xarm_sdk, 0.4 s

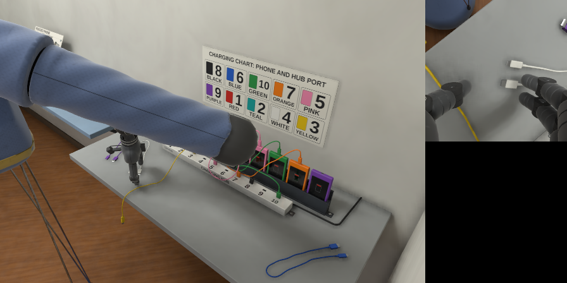R 491 -39 890, 15 22 -96, 55 79 27, 72, tips 0 -48 176, 15 46 178, -15 47 178. Base. Camera 35 -951 1661, 58 61 -54, 73 -69 1
arm.set_servo_cartesian([491.2, -39.4, 890.5, 164.5, -0.1, 145.2])
arm.set_gripper_position(403)
arm.move_thumb(0.0, -48.1, 176.3)
arm.move_index(15.2, 46.3, 177.7)
arm.move_middle(-15.2, 46.8, 178.3)
base.move(0.0, 0.0, 0.0)

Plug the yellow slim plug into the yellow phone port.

arm.set_servo_cartesian([494.0, -59.7, 884.1, 164.4, 0.0, 145.1])
arm.set_gripper_position(401)
arm.move_middle(-15.2, 46.5, 177.6)
